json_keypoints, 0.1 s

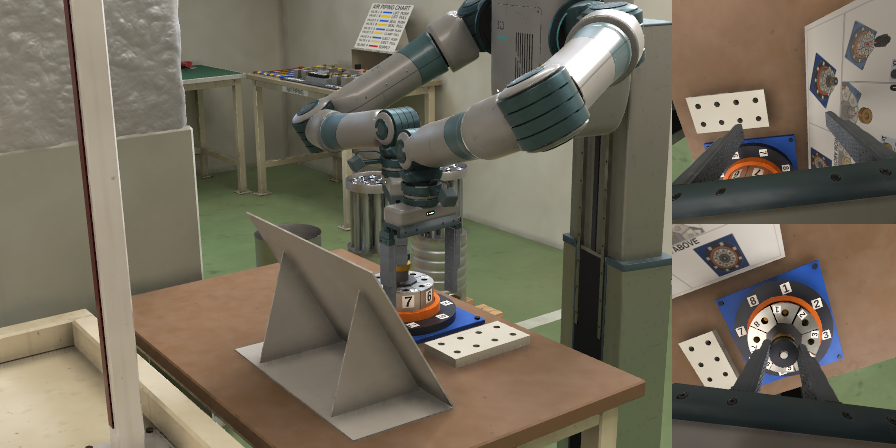R 381 7 136, 0 0 -100, -23 -97 0, 42. L 424 226 138, 0 -1 -100, 95 30 0, 128. Base. Camera 1024 1690 725, -28 -92 -28, -95 30 -3
{"right": {"points": [381.2, 7.7, 255.9, 388.1, 37.3, 135.8, 374.2, -22.6, 136.0]}, "left": {"points": [424.0, 227.6, 258.0, 495.0, 248.9, 138.1, 354.0, 203.9, 138.0]}, "base": [0.0, 0.0, 0.000]}

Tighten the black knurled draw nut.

{"right": {"points": [380.1, 7.7, 257.2, 398.5, 25.0, 137.1, 361.0, -10.2, 137.3]}, "left": {"points": [423.7, 227.6, 258.2, 494.6, 249.1, 138.3, 353.7, 204.0, 138.1]}, "base": [0.0, 0.1, 0.000]}
